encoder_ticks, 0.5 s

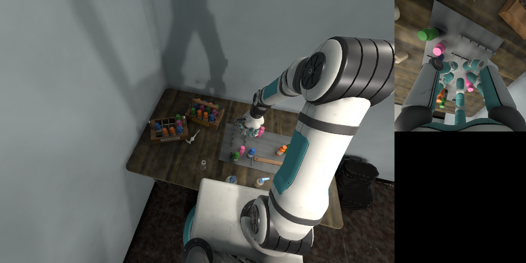R joints -3 28 120 1 32 35, 511 25 177, 0 1 -100, 84 -55 0, 28, tips 0 -22 146, 21 -7 146, 13 18 147, -13 18 146, -21 -7 147. Torso joints 742. Base. Camera 9 201 923, 51 10 -86, 20 -98 0
2017,2371,3408,2059,2410,2446,28,0,-22,146,21,-7,146,13,18,147,-13,18,146,-21,-7,147,742,0,0,2048

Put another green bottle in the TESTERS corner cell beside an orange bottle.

2193,2380,3379,2049,2429,2273,28,0,-22,146,21,-7,146,13,19,147,-13,18,147,-21,-7,147,742,0,0,2048
